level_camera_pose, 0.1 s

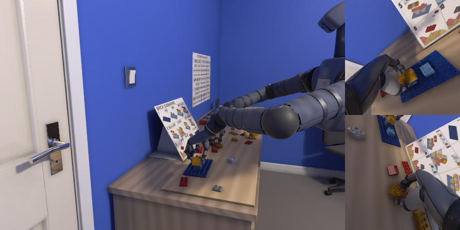R 241 410 1306, 0 100 0, -85 0 -53, 25, tips 14 26 124, 22 66 126, 7 66 125, -10 43 56, -22 42 51. L 103 373 984, 0 100 0, 94 0 -33, 25, tips 15 -27 124, 23 -67 125, 7 -67 125, -10 -42 56, -22 -41 51. Base. Camera 440, 0 18 98, 100 1 0
R560603576500600500415500447025t500500500i500500500m500500500r500500500l500500500 L526593496500600500594500467025t500500500i500500500m500500500r500500500l500500500 B500500500

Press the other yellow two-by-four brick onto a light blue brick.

R560603576500600500415500447010t503538484i499480492m498482492r500499500l501500500 L526593496500600500595500467011t504463484i498519493m498520491r500501500l501501500
